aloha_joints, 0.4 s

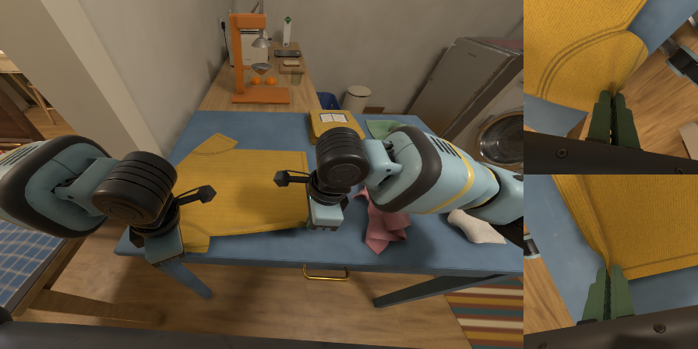R joints 109 32 -78 119 82 -99 -5, 426 -104 832, 0 0 -100, 100 -1 0, 3. L joints 114 46 -84 138 86 -103 29, 349 195 840, 0 14 -99, -88 -46 -7, 4. Torso joints 326. Base. Head 3 48. Camera 219 4 1225, 67 3 -74, 5 -100 0
[1.986, 0.807, -1.463, 2.412, 1.503, -1.792, 0.513, 0.03, 1.899, 0.559, -1.367, 2.072, 1.427, -1.735, -0.082, 0.03, 0.326, 0.000, 0.000, 0.000, 0.052, 0.838]

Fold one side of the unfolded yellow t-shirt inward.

[2.008, 0.831, -1.399, 2.347, 1.604, -1.770, 0.340, 0.02, 1.906, 0.543, -1.352, 2.004, 1.490, -1.754, -0.125, 0.02, 0.326, 0.000, 0.000, 0.000, 0.052, 0.838]
